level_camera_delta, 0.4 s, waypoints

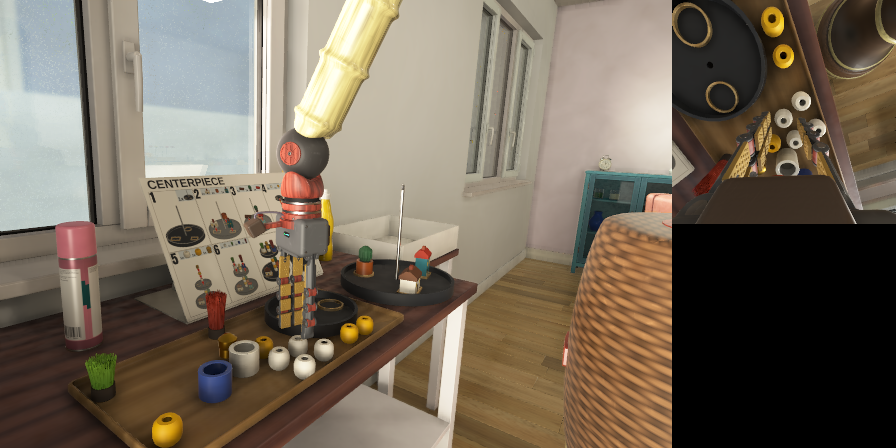R -50 292 647, 0 100 -1, 56 -1 -83, 43. Base. Camera 361, 1 19 98, 100 -4 0

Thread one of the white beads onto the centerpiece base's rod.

R500535500
